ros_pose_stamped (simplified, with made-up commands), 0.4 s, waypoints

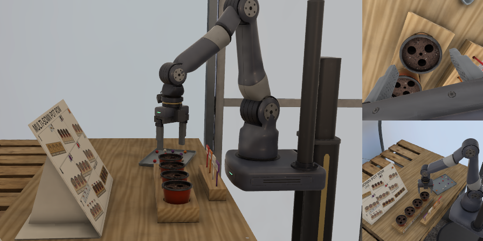R 393 163 122, 1 0 -100, -77 -64 -1, 86. Base. Camera 501 1541 447, -10 -98 -18, -100 10 2
pose: {position: {x: 0.3929, y: 0.1631, z: 0.1224}, orientation: {x: -0.906, y: 0.423, z: -0.004, w: 0.001}}
gripper: {position: 0.0860}
base: {forward: 0.0000, left: 0.0000, turn_left: 0.000}

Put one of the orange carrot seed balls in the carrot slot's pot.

pose: {position: {x: 0.3742, y: 0.0920, z: 0.1520}, orientation: {x: -0.923, y: 0.385, z: -0.004, w: 0.002}}
gripper: {position: 0.0280}
base: {forward: 0.0000, left: -0.0001, turn_left: 0.000}
